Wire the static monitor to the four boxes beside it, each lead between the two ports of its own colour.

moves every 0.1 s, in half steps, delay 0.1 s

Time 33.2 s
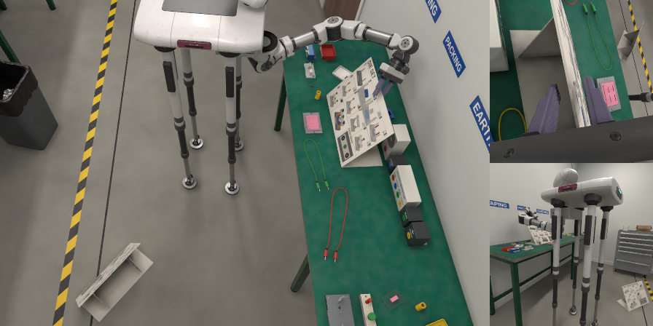C560 R653839530459575448413450496030e613824619

hold
hold
hold
hold
hold
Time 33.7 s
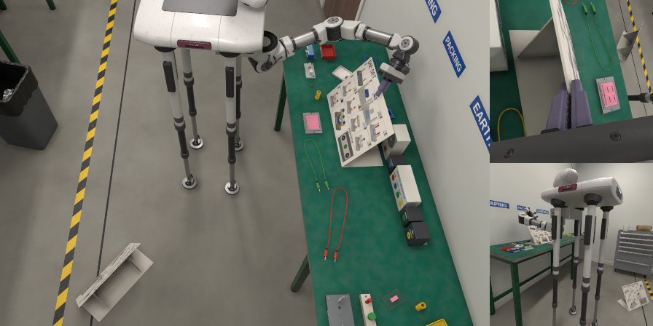C560 R653839530459575448414450495003e613824619

R498492501
R497480499
R496458500
R491440500
R487424499
R480416500
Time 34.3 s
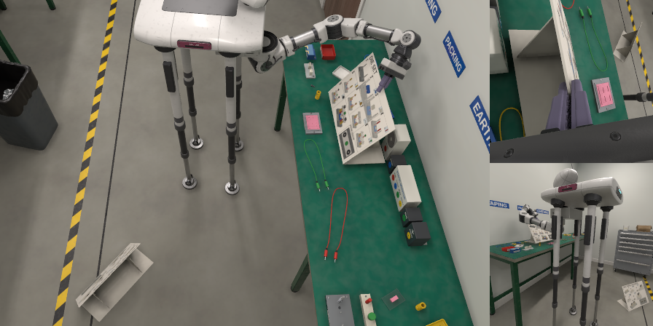C560 R652831530460575448413451496003e613820617

R473414499
R471418498
R469424499
R471436500
R478454499
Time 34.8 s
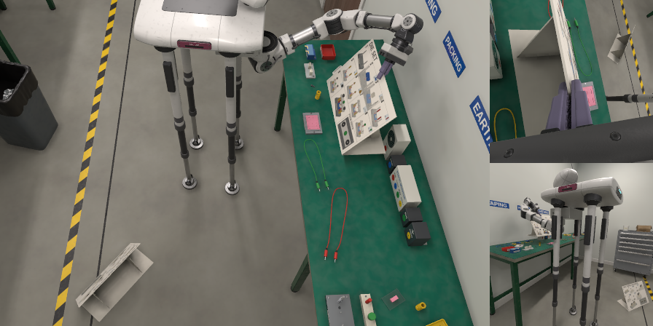C560 R644809530460575448413451496003e610809614

R487472499e492480497
R493486499
hold
hold
hold
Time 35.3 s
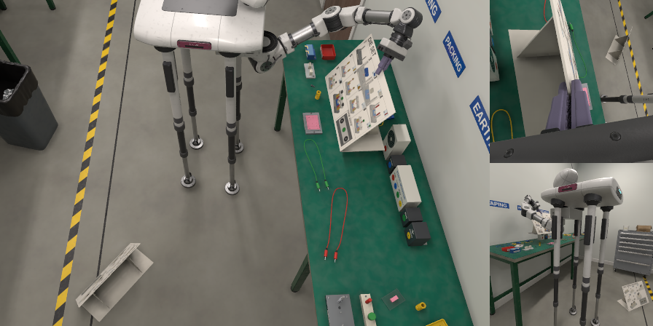C560 R643805530460575448413451496003e608806614

B500499499
R500500500499500503500 B499495496
R500500500 B498490492
B497485488
B496480484
B494475480
